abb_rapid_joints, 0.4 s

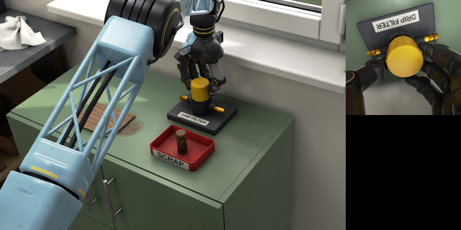R joints -8 64 15 53 -11 62 -54, 932 248 908, 1 7 -100, 28 96 7, 39, tips 0 -32 175, 30 30 178, 0 31 178, -30 14 174. Torso joints 530. Camera -159 -536 1815, 61 51 -60, 58 -81 -9
MoveAbsJ [-8.4,64.3,14.7,53.2,-10.8,61.8,-53.8], vmax, fine, tool0;
g_MoveTo 39.2;
Set_thumb [0.0,-31.6,175.3];
Set_index [30.3,30.3,178.0];
Set_middle [0.0,30.9,178.0];
Set_ring [-30.3,13.9,174.0];
Set_torso [530.0];

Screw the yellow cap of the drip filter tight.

MoveAbsJ [-12.9,60.8,4.9,59.1,-3.7,56.2,-14.8], vmax, fine, tool0;
g_MoveTo 24.8;
Set_thumb [0.0,-5.3,165.2];
Set_index [30.3,12.4,173.0];
Set_middle [0.0,12.9,173.0];
Set_ring [-30.3,14.3,173.4];
